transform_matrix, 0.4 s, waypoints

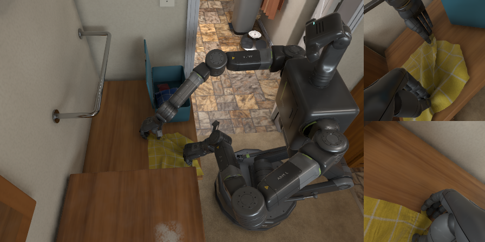R 664 -18 23, -14 0 -99, 98 -16 -13, 48, tips 15 16 125, 21 80 126, 4 79 126, -13 77 121, -27 79 109. L 470 89 24, -1 0 -100, -99 12 1, 0, tips 15 -44 124, 19 -56 127, 4 -50 126, -13 -47 122, -28 -49 109. Base. Camera 544 628 1021, -2 -60 -80, -100 -1 3
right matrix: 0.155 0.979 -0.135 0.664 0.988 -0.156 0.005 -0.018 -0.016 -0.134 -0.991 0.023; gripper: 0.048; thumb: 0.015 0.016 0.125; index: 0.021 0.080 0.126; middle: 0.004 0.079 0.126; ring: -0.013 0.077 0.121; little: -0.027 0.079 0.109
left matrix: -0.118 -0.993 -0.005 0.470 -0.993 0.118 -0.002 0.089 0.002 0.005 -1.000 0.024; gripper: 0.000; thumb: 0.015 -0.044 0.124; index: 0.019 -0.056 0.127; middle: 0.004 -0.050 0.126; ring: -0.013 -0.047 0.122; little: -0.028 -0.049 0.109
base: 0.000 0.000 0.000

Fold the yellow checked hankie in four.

right matrix: 0.157 0.977 -0.146 0.657 0.987 -0.158 0.005 -0.021 -0.018 -0.145 -0.989 0.055; gripper: 0.035; thumb: 0.015 0.020 0.125; index: 0.021 0.071 0.126; middle: 0.004 0.074 0.125; ring: -0.013 0.070 0.121; little: -0.027 0.072 0.109
left matrix: -0.106 -0.994 -0.004 0.470 -0.994 0.106 -0.002 0.089 0.002 0.004 -1.000 0.025; thumb: 0.018 -0.069 0.112; index: 0.020 -0.035 0.119; middle: 0.005 -0.041 0.122; little: -0.027 -0.049 0.109
base: -0.001 0.000 0.000
